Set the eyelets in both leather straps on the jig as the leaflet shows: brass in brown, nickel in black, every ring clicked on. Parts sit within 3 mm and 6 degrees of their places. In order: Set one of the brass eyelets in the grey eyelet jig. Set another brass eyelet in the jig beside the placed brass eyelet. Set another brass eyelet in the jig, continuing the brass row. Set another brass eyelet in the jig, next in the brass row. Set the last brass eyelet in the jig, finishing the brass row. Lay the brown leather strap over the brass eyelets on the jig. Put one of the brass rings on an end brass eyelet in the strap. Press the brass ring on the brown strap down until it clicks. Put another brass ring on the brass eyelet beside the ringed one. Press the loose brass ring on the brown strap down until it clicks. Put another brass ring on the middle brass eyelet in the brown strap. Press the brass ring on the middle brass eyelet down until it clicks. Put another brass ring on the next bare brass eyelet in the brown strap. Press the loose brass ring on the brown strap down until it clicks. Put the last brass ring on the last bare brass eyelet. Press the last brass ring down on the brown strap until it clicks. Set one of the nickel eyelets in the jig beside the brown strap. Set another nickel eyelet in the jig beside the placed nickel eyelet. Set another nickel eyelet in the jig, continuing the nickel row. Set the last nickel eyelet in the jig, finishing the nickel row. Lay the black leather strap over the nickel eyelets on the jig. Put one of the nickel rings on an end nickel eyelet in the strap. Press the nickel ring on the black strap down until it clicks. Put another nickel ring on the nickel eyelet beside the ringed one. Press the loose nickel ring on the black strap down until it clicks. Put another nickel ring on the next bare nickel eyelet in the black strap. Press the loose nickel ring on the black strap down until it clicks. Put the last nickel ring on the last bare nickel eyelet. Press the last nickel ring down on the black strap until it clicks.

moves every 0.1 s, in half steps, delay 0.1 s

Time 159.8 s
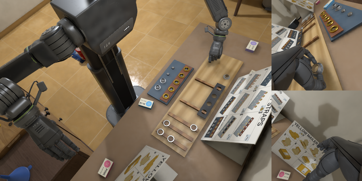C558 R422627284500600500573500432081t513490603i518589604m503590605r489590602l476588586e342615326 L569721421500600500538500593017t514482591i514441592m506463556r492467551l482467546e545625478

L391440473500486500500
L362464465500486500500m500499498r500499498l500499498
L349482463500486500500
L355492463499486503500
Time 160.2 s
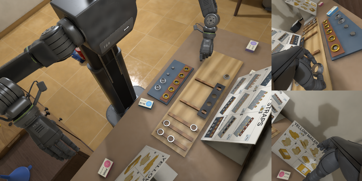C558 R422627284500600500573500432081t513490603i518589604m503590605r489590602l476588586e342614326 L552712417501600502531498595017t514482591i514442592m506463554r492466549l482466544e541617487

L367496465497488503500
L376500466497488503500t500493497m500500499r500499499l500499499
L375506468499488503500
L374510467498488501500e492554495
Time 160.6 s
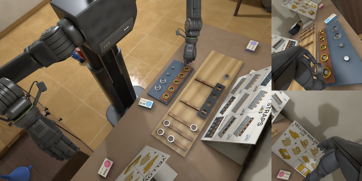C558 R422627284500600500573500432081t513490603i518589604m503590605r489590602l476588586e342614326 L530712412500600502524498597017t514482591i514442592m506462553r492465548l482466543e540617488

L381518468497486499500
L392526470496486500500r500499499
L421536477496488500500
L449542485497490499500
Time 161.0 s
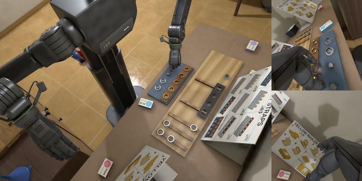C558 R422627284500600500573500432081t513490603i518589604m503590605r489590602l476588586e342614326 L510715407500600501518499598017t514482591i514442592m506462552r492464547l482465543e539627487

L474536495
L489522498
hold
hold
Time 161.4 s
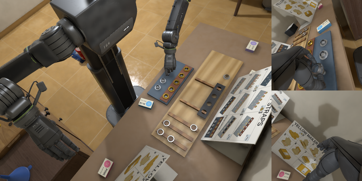C558 R422627284500600500573500432081t513490603i518589604m503590605r489590602l476588586e342614326 L505720406500600500514500599017t514482591i514442592m506462552r492464547l482465542e536635485

hold
L503512501500500506500
L502524499501500513500
L502532499
L500530500
